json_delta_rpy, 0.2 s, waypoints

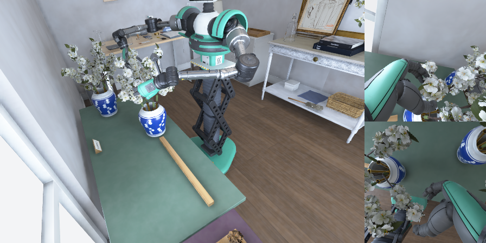R 429 -225 1149, -62 49 -61, 63 -14 -76, 68, tips 15 5 125, 24 88 126, 6 88 125, -10 40 66, -21 39 59. L 545 171 1183, -11 -91 -40, -97 0 26, 49, tips 15 -11 125, 24 -76 125, 6 -73 125, -10 -42 59, -22 -41 53. Base. Camera 786 1019 1591, -37 -71 -60, -85 52 -9

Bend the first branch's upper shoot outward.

{"right": {"position": {"x": -0.7, "y": -0.6, "z": -0.2}, "rotation": {"roll": -0.3, "pitch": -0.4, "yaw": -0.3}, "index": {"index_x": 0.0, "index_y": 0.2, "index_z": 0.0}, "middle": {"middle_x": -0.1, "middle_y": -0.5, "middle_z": 0.0}, "ring": {"ring_x": -0.1, "ring_y": 0.3, "ring_z": -0.2}, "little": {"little_x": 0.3, "little_y": 0.0, "little_z": 0.0}}, "left": {"position": {"x": -0.7, "y": 2.7, "z": -2.0}, "rotation": {"roll": 0.3, "pitch": 0.2, "yaw": -0.1}, "grip": 0.37, "thumb": {"thumb_x": 1.6, "thumb_y": -6.3, "thumb_z": -0.2}, "index": {"index_x": -0.8, "index_y": 5.0, "index_z": -1.0}, "middle": {"middle_x": 0.0, "middle_y": -0.2, "middle_z": -0.3}, "ring": {"ring_x": 0.7, "ring_y": 0.6, "ring_z": 0.5}, "little": {"little_x": 0.5, "little_y": 0.1, "little_z": -0.1}}, "base": {"forward": -0.1, "left": -0.3, "turn_left": 0.0}}
